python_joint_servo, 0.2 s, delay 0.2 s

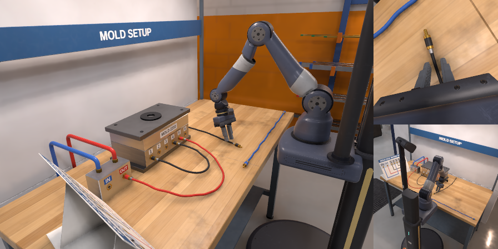R joints -5 49 94 10 57 -162, 420 66 29, -33 12 -94, 35 94 -1, 24. Torso joints 588. Base. Camera -2 1139 588, 49 -78 -39, -85 -52 -3
arm.servo_j([-0.090, 0.856, 1.635, 0.177, 0.987, -2.821])
arm.gripper.move(0.024)
torso.move(0.588)
base.move(0.000, 0.000, 0.000)

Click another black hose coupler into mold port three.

arm.servo_j([-0.090, 0.892, 1.635, 0.181, 0.948, -2.829])
